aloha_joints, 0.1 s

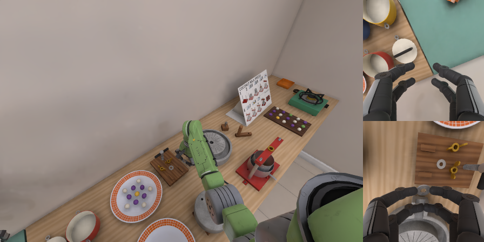R joints 1 5 42 54 143 120 105, 563 -187 93, 5 7 -100, 84 54 8, 20, tips 18 -18 131, 18 19 131, -18 6 130, -18 -6 130. L joints 50 -1 62 51 120 147 -23, 373 550 188, -1 0 -100, 6 100 0, 36, tips 19 26 147, 18 -26 146, -18 -25 146, -18 25 146. Torso joints 814. Base. Camera 113 -22 845, 69 -21 -69, -29 -96 0
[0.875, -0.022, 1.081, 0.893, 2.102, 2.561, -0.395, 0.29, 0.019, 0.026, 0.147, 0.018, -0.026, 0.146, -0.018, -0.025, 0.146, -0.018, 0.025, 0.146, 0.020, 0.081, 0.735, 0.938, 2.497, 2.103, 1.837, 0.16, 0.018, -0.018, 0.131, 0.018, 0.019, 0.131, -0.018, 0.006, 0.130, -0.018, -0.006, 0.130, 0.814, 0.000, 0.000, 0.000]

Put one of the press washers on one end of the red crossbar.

[0.874, -0.023, 1.082, 0.894, 2.101, 2.561, -0.395, 0.29, 0.019, 0.026, 0.147, 0.018, -0.027, 0.146, -0.018, -0.026, 0.146, -0.018, 0.025, 0.146, 0.113, 0.023, 0.837, 0.969, 2.391, 2.203, 1.704, 0.04, 0.018, -0.014, 0.130, 0.018, 0.013, 0.128, -0.018, 0.002, 0.128, -0.018, -0.002, 0.128, 0.814, 0.000, 0.000, 0.000]
